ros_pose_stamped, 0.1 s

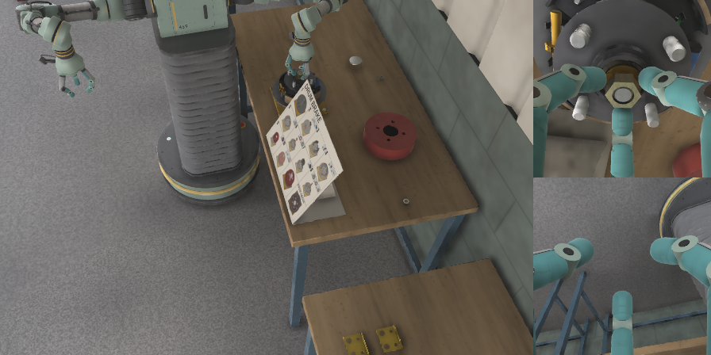R 380 -450 271, 0 0 -100, -64 77 0, 50, tips 0 -33 147, 29 16 147, -29 17 147. L 370 363 152, 0 0 -100, -61 79 1, 30, tips 0 23 146, 20 -11 146, -20 -11 146. Base. Camera 1843 -153 1518, -59 15 -80, 25 97 0
right_pose: {position: {x: 0.3797, y: -0.4499, z: 0.2714}, orientation: {x: -0.342, y: 0.940, z: -0.001, w: 0.000}}
right_gripper: {position: 0.0499}
right_thumb: {thumb_x: 0.0000, thumb_y: -0.0328, thumb_z: 0.1467}
right_index: {index_x: 0.0286, index_y: 0.0164, index_z: 0.1468}
right_middle: {middle_x: -0.0285, middle_y: 0.0168, middle_z: 0.1469}
left_pose: {position: {x: 0.3698, y: 0.3627, z: 0.1523}, orientation: {x: 0.324, y: -0.946, z: -0.002, w: 0.002}}
left_gripper: {position: 0.0298}
left_thumb: {thumb_x: 0.0000, thumb_y: 0.0231, thumb_z: 0.1465}
left_index: {index_x: 0.0197, index_y: -0.0111, index_z: 0.1461}
left_middle: {middle_x: -0.0200, middle_y: -0.0112, middle_z: 0.1464}
base: {forward: 0.0000, left: 0.0000, turn_left: 0.000}

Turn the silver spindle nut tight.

right_pose: {position: {x: 0.3796, y: -0.4500, z: 0.2715}, orientation: {x: -0.342, y: 0.940, z: -0.002, w: 0.000}}
right_gripper: {position: 0.0501}
right_thumb: {thumb_x: 0.0000, thumb_y: -0.0326, thumb_z: 0.1467}
right_index: {index_x: 0.0283, index_y: 0.0168, index_z: 0.1469}
right_middle: {middle_x: -0.0280, middle_y: 0.0168, middle_z: 0.1469}
left_pose: {position: {x: 0.3696, y: 0.3633, z: 0.1522}, orientation: {x: 0.318, y: -0.948, z: -0.003, w: 0.002}}
left_gripper: {position: 0.0227}
left_thumb: {thumb_x: 0.0000, thumb_y: 0.0186, thumb_z: 0.1465}
left_index: {index_x: 0.0167, index_y: -0.0096, index_z: 0.1461}
left_middle: {middle_x: -0.0165, middle_y: -0.0092, middle_z: 0.1464}
base: {forward: 0.0001, left: 0.0000, turn_left: 0.000}
